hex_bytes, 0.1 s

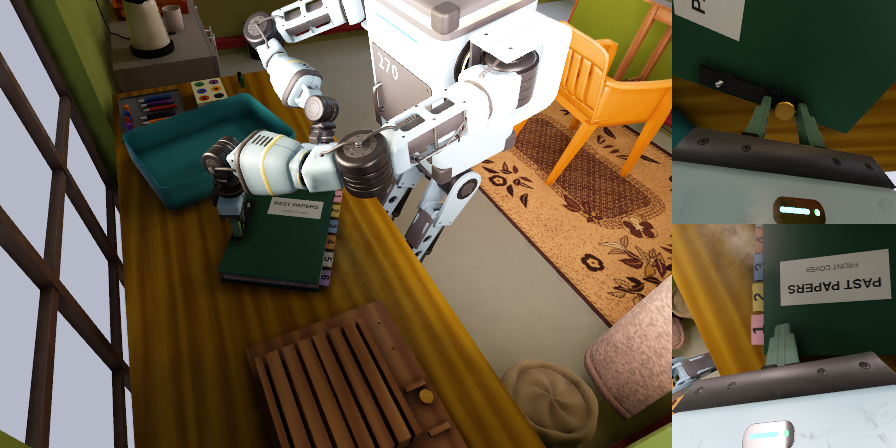R -16 758 850, 4 82 -58, -100 1 -5, 0. L -222 746 691, -1 100 1, 2 1 -100, 35. Base. Camera 813, 2 73 68, 100 -2 0

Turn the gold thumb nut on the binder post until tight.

800800800800800800FFF8058058047FA7FC578ADD800800800
